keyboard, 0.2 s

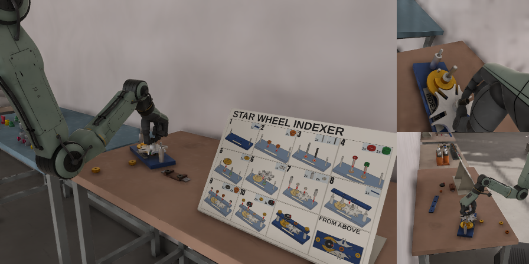R -179 378 1179, 0 100 0, 43 0 90, 6, tips 22 37 129, 24 71 131, 8 54 76, -14 52 68. Base. Camera 442, 0 27 96, 100 1 0

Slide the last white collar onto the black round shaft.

> thumb 0 -3 1 index 0 3 1
